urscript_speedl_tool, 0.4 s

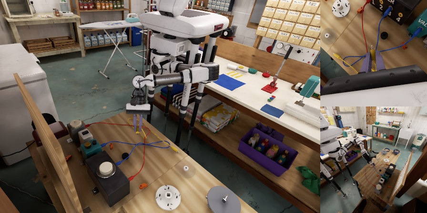R -57 599 651, 3 86 -51, -100 0 -7, 13. Base. Camera 710, 5 58 82, 100 -9 0

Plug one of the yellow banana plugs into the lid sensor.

speedl(in_tool([-0.047, 0.114, -0.018, -0.35, 0.00, 0.63]), a=5)
rq_move(255)
set_base([0.000, 0.000, 0.000])
